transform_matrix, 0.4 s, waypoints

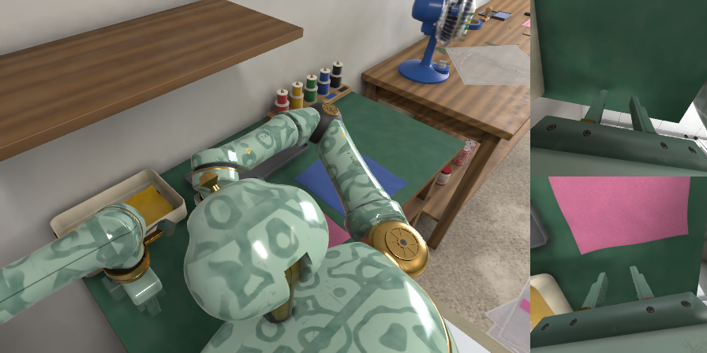R 437 -89 872, 1 -1 -100, -100 -1 -1, 40. L 433 99 869, 2 0 -100, -100 0 -2, 40. Base. Camera 59 143 1480, 53 -49 -69, -68 -73 0
right matrix: 0.015 -1.000 0.011 0.437 -1.000 -0.015 -0.010 -0.089 0.011 -0.011 -1.000 0.872; gripper: 0.040
left matrix: -0.004 -1.000 0.021 0.433 -1.000 0.004 -0.001 0.099 0.001 -0.021 -1.000 0.869; gripper: 0.040
base: 0.000 0.000 0.000

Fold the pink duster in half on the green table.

right matrix: 0.015 -1.000 -0.007 0.421 -1.000 -0.015 -0.011 -0.091 0.011 0.007 -1.000 0.869
left matrix: -0.004 -1.000 0.006 0.418 -1.000 0.004 -0.001 0.098 0.001 -0.006 -1.000 0.867
